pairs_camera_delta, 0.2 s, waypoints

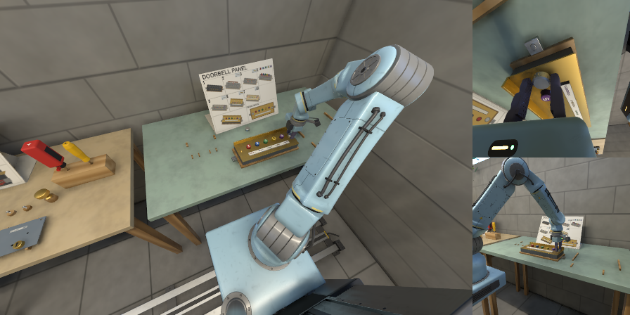R 276 -106 781, 0 60 80, 21 78 -59, 31. Base. Camera 615, 0 -61 -79

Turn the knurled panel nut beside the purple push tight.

position x=+1 y=+0 z=+1 rotation rx=+0.0 ry=-3.1 rz=-4.0 | base forward=+0 left=+0 turn_left=+0.0
